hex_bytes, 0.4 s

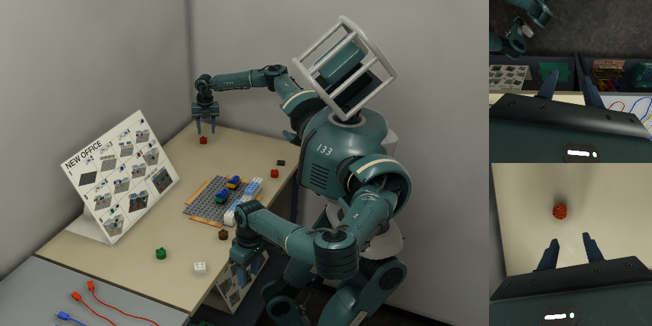R -148 1021 1909, 1 100 0, 99 -1 11, 46. L 19 996 1039, 0 100 0, -59 0 -81, 46. Base. Camera 1103, 0 52 85, 100 -1 0

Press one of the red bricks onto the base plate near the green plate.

9ED77B96E7EC81F99795C80080080080080080094C800800800
